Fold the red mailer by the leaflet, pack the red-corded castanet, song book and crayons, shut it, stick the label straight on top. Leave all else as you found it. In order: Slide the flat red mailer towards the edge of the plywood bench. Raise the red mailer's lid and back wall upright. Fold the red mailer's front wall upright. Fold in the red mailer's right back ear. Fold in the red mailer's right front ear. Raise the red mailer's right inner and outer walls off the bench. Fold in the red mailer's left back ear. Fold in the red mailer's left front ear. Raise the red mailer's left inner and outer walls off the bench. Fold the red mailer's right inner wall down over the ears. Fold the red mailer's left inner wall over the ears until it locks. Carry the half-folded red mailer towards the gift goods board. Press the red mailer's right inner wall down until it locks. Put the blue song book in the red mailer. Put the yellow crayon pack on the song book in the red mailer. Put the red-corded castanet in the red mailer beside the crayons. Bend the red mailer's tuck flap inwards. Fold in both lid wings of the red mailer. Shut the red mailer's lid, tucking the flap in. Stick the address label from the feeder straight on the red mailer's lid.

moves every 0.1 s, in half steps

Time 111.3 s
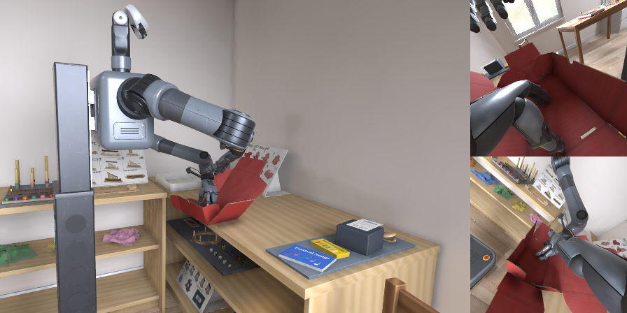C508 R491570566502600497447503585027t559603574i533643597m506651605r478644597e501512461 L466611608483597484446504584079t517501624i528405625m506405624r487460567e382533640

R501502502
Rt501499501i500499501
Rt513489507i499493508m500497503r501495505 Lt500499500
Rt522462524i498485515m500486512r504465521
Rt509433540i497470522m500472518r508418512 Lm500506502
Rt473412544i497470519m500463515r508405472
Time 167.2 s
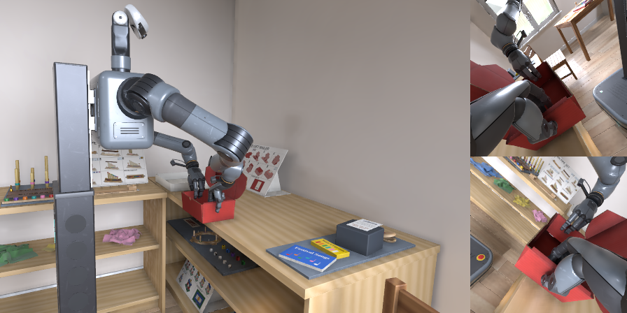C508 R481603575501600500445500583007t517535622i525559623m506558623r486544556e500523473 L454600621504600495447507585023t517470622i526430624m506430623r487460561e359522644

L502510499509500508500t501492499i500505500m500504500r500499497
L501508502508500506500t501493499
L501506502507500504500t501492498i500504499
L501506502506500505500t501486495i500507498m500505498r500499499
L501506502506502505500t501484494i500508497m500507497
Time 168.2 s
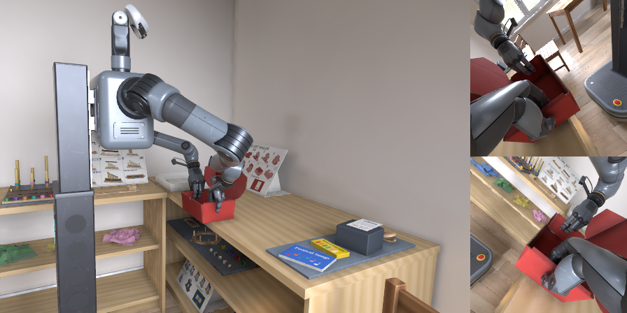C508 R481603575501600500445500583007t517535622i525559623m506558623r486544556e500523473 L452601622497600506448493585004t517461620i525440622m506440621r487458557e361521645

L499504498t503479491i499512496m500510497
L498504499495500497500t504477490i499513495m500511496
L498504501490500495500t504476489i499514495m500512495
L498502501485500492500t504474488i499515495m500513495
L498502501483500491500
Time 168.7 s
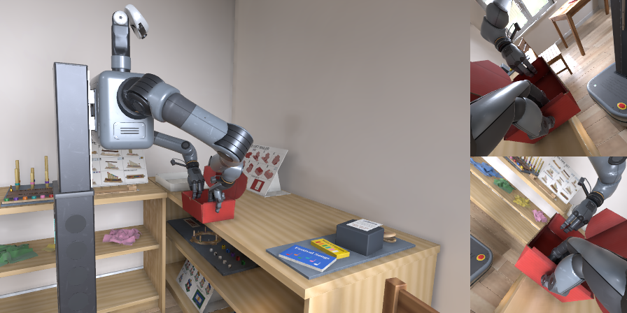C508 R481603575501600500445500583007t517535622i525559623m506558623r486544556e500523473 L452601622500600501448499585003t516460621i525440623m506440623r487458557e359521644

L499502502480500489500t505472486i499517493m500515493r500499499
Rt500510497 L499502502480500489500
L500502500483500491500
L500502500488500495500
L501502498498500501500m500516492
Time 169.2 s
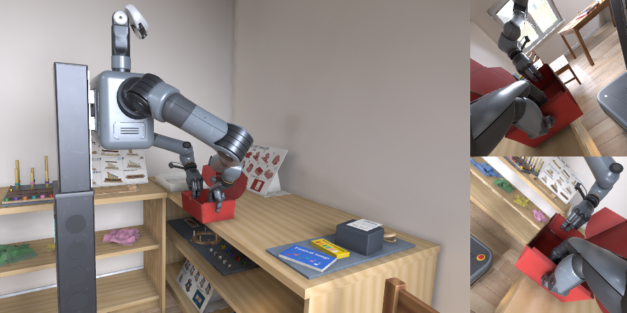C508 R481603575501600500445500583007t517535622i525559623m506558623r486544556e500523473 L452601622510598486449518584003t516459621i525440624m506440623r486457557e357523642

Rt501510497 L501502498509500508500
L503504495516500512500
L503504495518500511500
L503506495514500511500
L501506498511500507500
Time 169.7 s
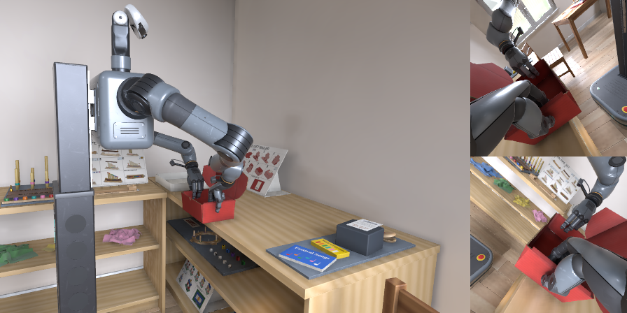C508 R481603575501600500445500583007t517535622i525559623m506558623r486544556e500523473 L452601622503600497448504585003t516460621i525440624m506440623r486457556e359521644

L501506498506500505500
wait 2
L500510500t504475488i499515494m500515493
L500514500t503481493i499512496m500511495
L499520498t503486495i500510497m500509496
L499528498t502488496i500508497m500508497
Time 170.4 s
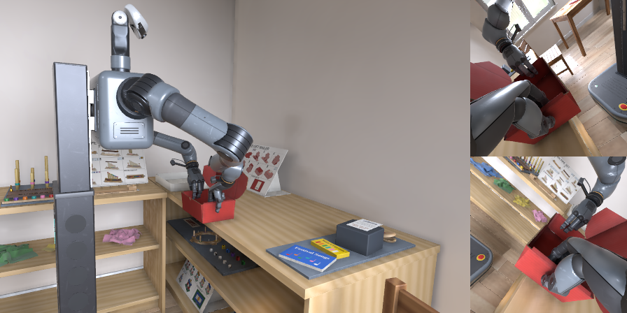C508 R481603575501600500445500583007t517536622i525559623m506558623r486544556e500523473 L452601622502600501448500585003t516461622i525441624m506441623r486457556e360521644

L500530500i500506498m500506498
L498530501t502488496i500504499m500504499
L499530502499500504500t502489496
R500518494t501507498 Lt502492497i500503499m500503499e508506500
R500518494497504503500t500502500i500499500m500499500 L497528503t500497499i500501500m500501500r500500501
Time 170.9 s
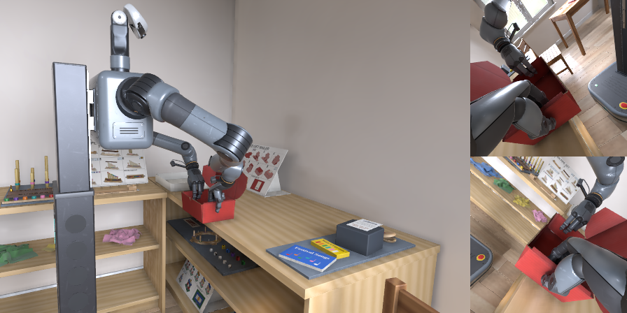C508 R481603575501600501445500583007t517536622i525559624m506558623r486544556e500523474 L453602622502600502448500586005t516463622i525442623m506442622r486457555e360521644

R500518494497506503500t500499500i500501500m500501500 Lt499500500i500499500m500499500r500500501
R500518492t500499500i500502500m500502500 L495528506t500501500i500498500m500498500
R500518492499504504500t500499500i500503500m500502500 Lt500501500i500497500m500497500
R502520491t500499500 L493528506m500497500r500500501
R503522489m500501500r500500501 L492530509i500499500m500499500
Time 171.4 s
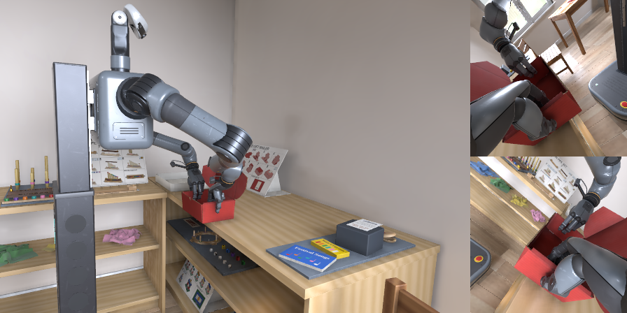C508 R481603575501600501447499585013t516532623i525562624m506562623r486544556e499524473 L453603621503600502448500586011t516467623i525439623m506439622r486457554e360521644

hold
R503524489t501500499 L491530511i500501500r500499503
Rm500499499 Lt500499499
R503524489 Lr500499504
Rm500498499 Lr500499503
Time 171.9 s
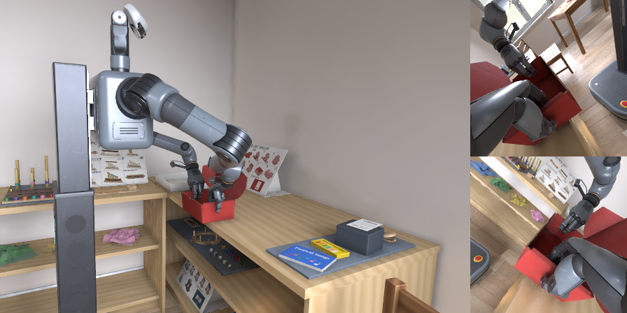C508 R481603575501600502447499585014t517532622i525563624m506563623r486544556e499524473 L453603622504600503449500586011t516467622i525440623m506439622r486457554e360521644

Ri500499500 Lt500498500r500499503
L492532509r500499503
Lr500499504
Ri500498499
hold
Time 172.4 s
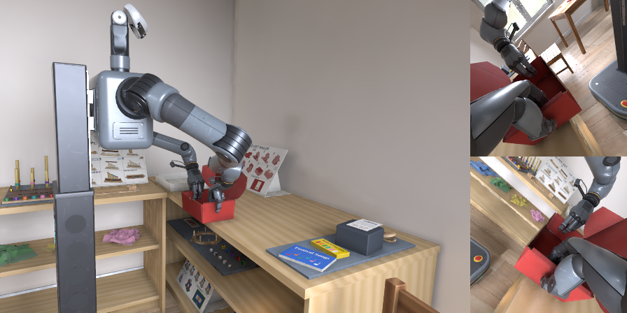C508 R481603575501600502447499585014t517532622i525562624m506562623r486544556e499524473 L453603622504600503449500586010t516466622i525440623m506439622r486457554e360521644

Rm500498500 Lr500499504
Rt500496502i500502501m500502502r501497511 Lr500499505
R503526489t500500501i500501501m500501501r501497510 L492534509
R503528489t500497501i500503501m500503501r500497511 L492538509t499499499r500498505
R503532491r500499509
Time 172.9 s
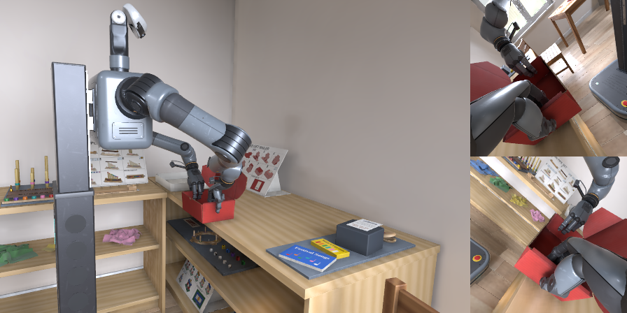C508 R481603575502600503447499585017t517530623i525564624m506564624r487541560e499524472 L453603622505600503448500586010t516466622i525440623m506439622r486457555e360521644

Ri500501500r500499509
R502528493r500500509 L492532509
R500524494r500500510 L492526509t500499500
R498514499r500501509 L493516506
R496504501r500501508 L495506506r500499503
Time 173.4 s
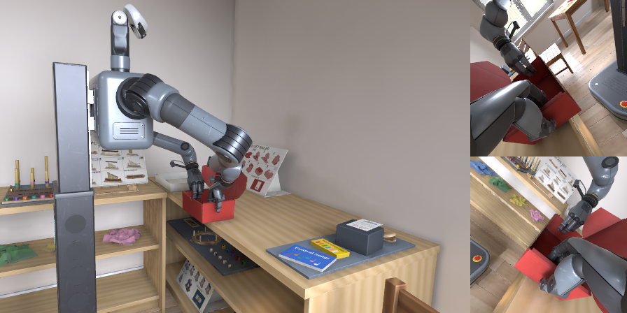C508 R481602575501600502448499585021t517529623i525565625m506565625r487539566e499523471 L453602622503600502448500586010t515466622i525440623m506439622r486456557e360521644

R494500502r500502508 L497500503496500507500
R497498503t500501500i500498500m500498500r500501504 L497496503t501502501i500497501m500498502r501503512
R498498501496500501500i500499500m500499500r500501499 L499496502t502501501i500498501m500498502r501504509
Rt501507499i500497499m500496499r500500497 Lt502494499i500503499m500502500r500503505
Rt501513496i499493498m500493497 Lt502486495i499508497m500506497r500500498
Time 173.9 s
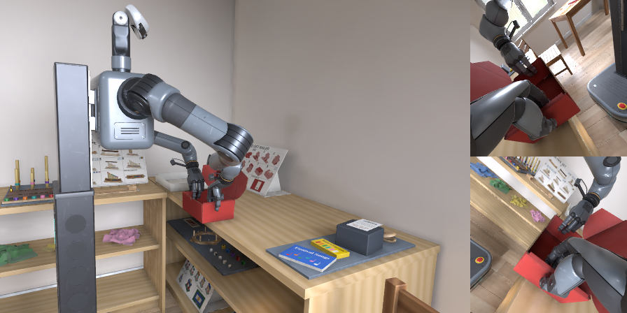C508 R480601575500600500448500585017t517531623i525564624m506564625r487540567e500523472 L452601622501600501448500586009t517464622i525438624m506438624r487459565e360520645

Rt502518494i499491497m500491496r500500497 Lt501486496
Rt501514495r500500497 Lt501491497i499506498m500506498r500500497
R499500502t501512496i499493498m500494498r500500497 Li500505499m500504499r500500497
Rr500500497 Lt502490497i500506499m500504499
Rr500500497 Lt502488496m500505498r500500497
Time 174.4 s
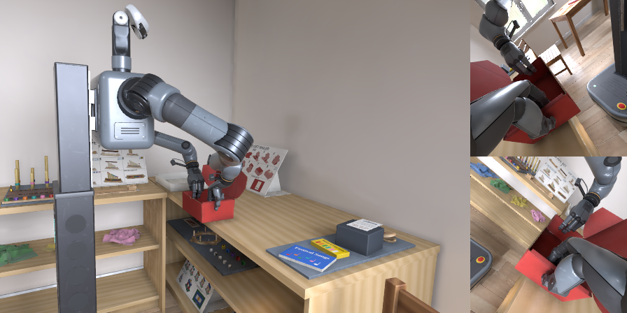C508 R480601575500600499448501585005t517537621i525559623m506559623r487540563e500523472 L452601622500600501448499586005t517462622i525440624m506440623r487459560e360520645

Rt501512497i500495499m500495499r500500497 Lt502487495i499507498m500506498r500499497
Rt501512496r500500497 Lt502486495i499508498
Rt501513496i500494498m500494498 Lm500506498r500499498
Rt501514496i499493498m500493498r500501497
L500502500
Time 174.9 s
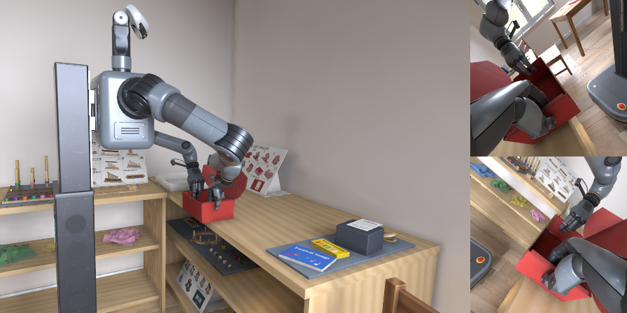C508 R480601575500600499448501585005t517537622i525558623m506558623r487541559e500523472 L452601622500600501448500586005t517462622i525441624m506440624r486458557e360520645

R499496502t502514495r500501498 L500498500
R498488501m500494497r500501499 L500490500
R501476496r500501499 L503478495
R503466489 L504466486
R508454477 L507454475
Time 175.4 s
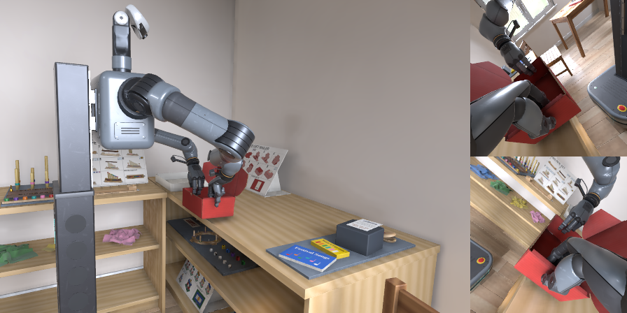C508 R481596574500600499448500585004t517537622i525558624m506558624r487542557e500520470 L452597621500600501448500586005t517462622i525441624m506440624r486457557e359518645

R511444466 L511446466
R513438454 L515438452
R517436445 L518436442
R518436440 L519436438
R518436440e491432442 L519438438
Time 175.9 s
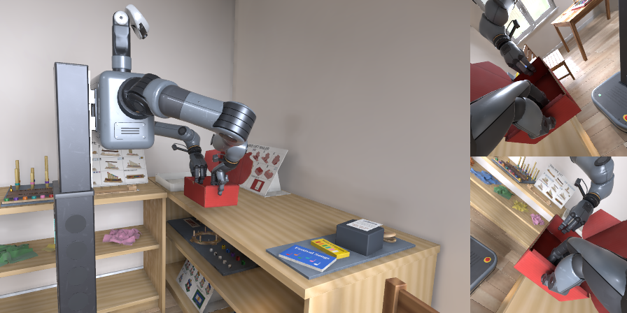C508 R484580561500600500448500585004t517537622i525558624m506558624r486542557e500508457 L456581609500600501448499586005t517462622i525441624m506441624r486457557e361515647

R515442445e488436452 L516444443
R513450454e485444457 L515452452
R509464468 L511464466
R506476479 L508478477
R503486491 L505490488
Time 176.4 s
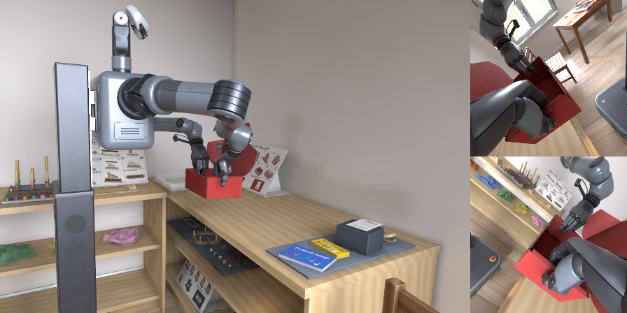C508 R488569550500600499448501585004t517537622i525558624m506558624r486542557e497495446 L460569597500600501448499586005t517462622i525441624m506441624r486457557e365515648

L503496495
hold
hold
hold
B509500500
B523500500
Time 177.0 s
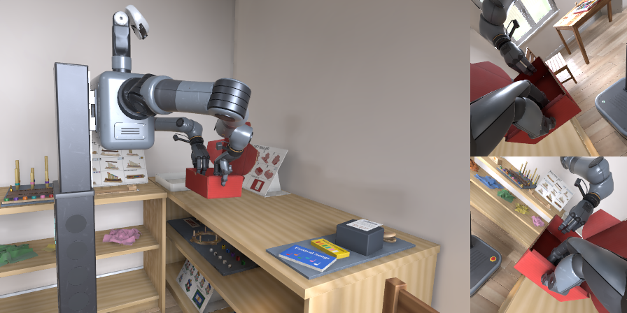C508 R488568550500600499448501585004t517537622i524558624m506558624r486542557e498494447 L460569597500600501448499586005t517462622i525441624m506441624r486457557e367515649

R503502503501502502500 B536500500
R511506507 B540500500
B534500500
R498500501 B518500500
B504500502
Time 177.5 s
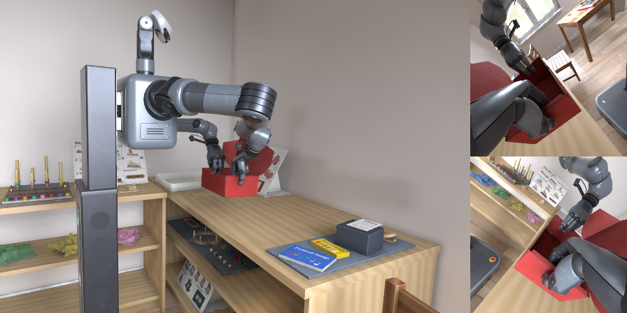C508 R505569560499600499448500586004t517537622i524558624m506558624r486542557e512494455 L476570607499600500448499586005t517462622i525441624m506441624r486457557e381515657

B499500508
B499500516
B500500524
L509508508 B500500530
R507504510 B500500537
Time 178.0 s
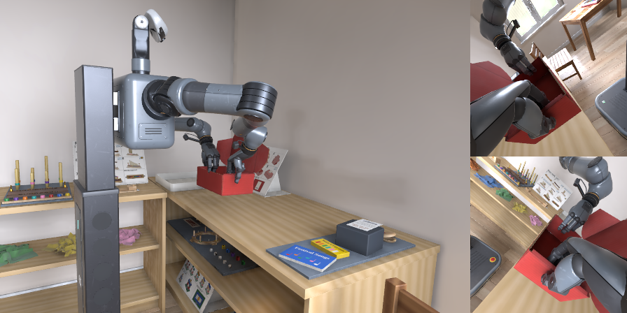C508 R501568565499600499443500582004t517537622i524558624m506558624r486542557e516494462 L470569610500600501443499582005t517462622i525441624m506441624r486457557e373515655

B500500543
B500500549
B500500554
R499502502500498500500 B500500559
R501502504 B500500564
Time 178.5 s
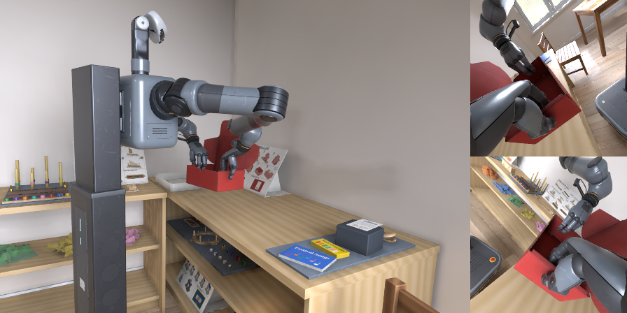C508 R493568582500600499428500570004t517537622i524558624m506558624r486542557e527494484 L454569621500600501429499570005t517462622i525441624m506441624r486457557e350515647

L501502502 B500500569
R496498501 B500500573
B500500576
B500500580
B500500583
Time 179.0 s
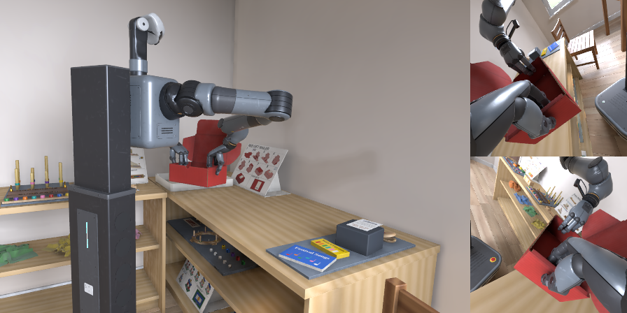C508 R476568605500600499412500547004t517537622i524558624m506558624r486542557e535494519 L427569631500600501412499548005t517462622i525441624m506441624r486457557e321515628

Lt503484494m500504498 B500500584
Rt501515495 B500500586
B500500587
L499500498 B500500588
R498500501 B500500586
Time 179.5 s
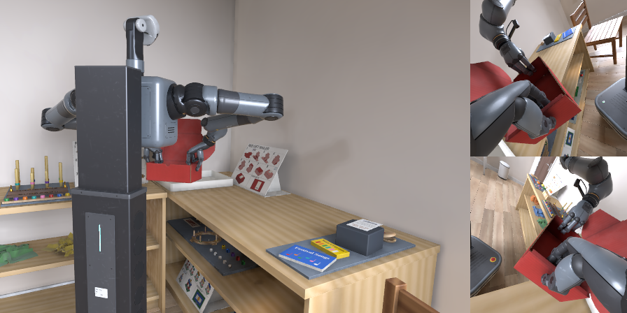C508 R452568622500600499402500521004t517537622i524558624m506558624r486542557e533494561 L398569634499600500402499521005t517462622i525441624m506441624r486457557e295515597

B500500585
B500500584
B500500582
B500500579
B500500576
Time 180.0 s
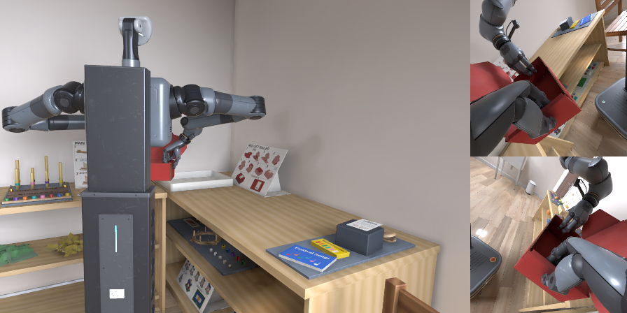C508 R419568633500600499401500487004t517537622i524558624m506558624r486542557e518494599 L364569626499600500401499488005t517462622i525441624m506441624r486457557e280515561

B500500571
B500500566
B500500562
B500500557
B500500551
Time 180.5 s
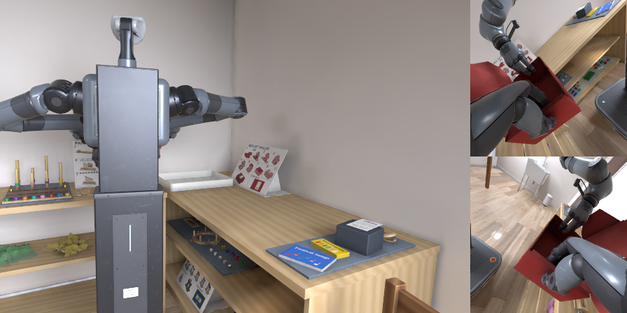C508 R394568633501600499407500463004t517537622i524558624m506558624r486542557e498494624 L343569614499600500407499464005t517462622i525441624m506441624r486457557e276515530

L502500501 B500500545
B500500538
R502500499 B500500532
B500500526
B500500519
